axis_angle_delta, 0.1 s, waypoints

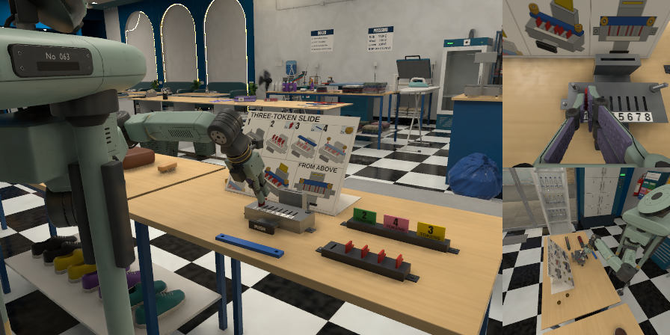R 594 -280 73, 50 -23 -84, -41 -91 0, 3. Base. Camera -380 -508 415, 94 24 -26, 24 -97 -3

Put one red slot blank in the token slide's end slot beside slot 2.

position: -0.1 0.0 -0.9; rotation: 0.13 -0.97 -0.20 0.4; gripper: 0.0
base: 0.0 0.0 0.0
